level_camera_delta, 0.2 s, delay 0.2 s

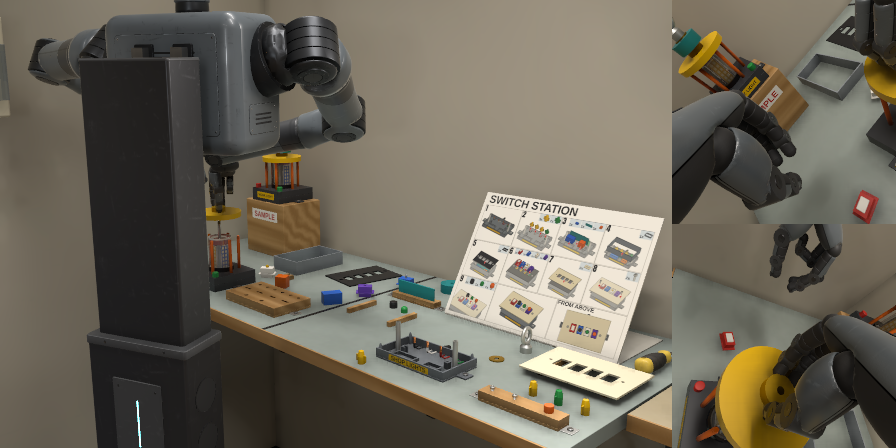R -306 373 1936, -1 100 0, -22 0 98, 27, tips 17 24 124, 25 68 125, 6 67 124, -14 43 56. L -408 362 2088, 1 100 0, -92 1 -40, 17, tips 16 -30 123, 25 -64 125, 6 -63 124, -13 -40 66. Base. Camera 581, 0 21 98, 100 1 0

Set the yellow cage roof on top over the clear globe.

R500505500500500500485t502520495i499490497m500490496r500500500 L500500500500500500501t500500500i500500500m500500501r500500500 B500500500
